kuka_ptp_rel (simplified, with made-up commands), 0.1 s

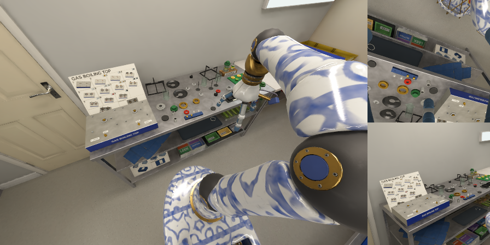R joints -17 -17 -44 107 -12 86 -115, 287 -191 1226, 0 0 -100, 0 100 0, 142, tips 0 -82 147, 71 41 147, -71 41 147. Torso joints 576. Base. Camera 12 127 1596, 61 -19 -77, -31 -95 0

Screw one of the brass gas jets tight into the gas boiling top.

PTP_REL {A1 0.03, A2 -0.07, A3 -0.04, A4 0.02, A5 -0.03, A6 0.01, A7 -0.06}
SET_base({forward 8.6, left 2.8, turn_left 0.25})
